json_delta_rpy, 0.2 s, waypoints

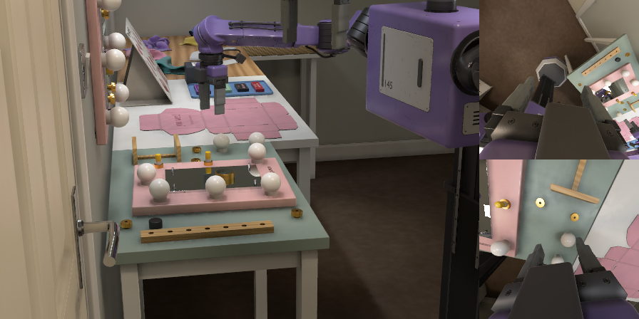R 357 -624 141, 2 1 -100, 26 -97 0, 65. L 420 180 453, 0 0 -100, 46 -89 0, 94. Base. Camera 968 1364 662, -31 -90 -31, -94 33 -2

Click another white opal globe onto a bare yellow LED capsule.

{"right": {"position": {"x": -31.9, "y": -29.8, "z": -46.2}, "rotation": {"roll": -0.3, "pitch": 1.2, "yaw": -1.3}}, "left": {"position": {"x": 0.2, "y": 0.1, "z": -0.1}}}
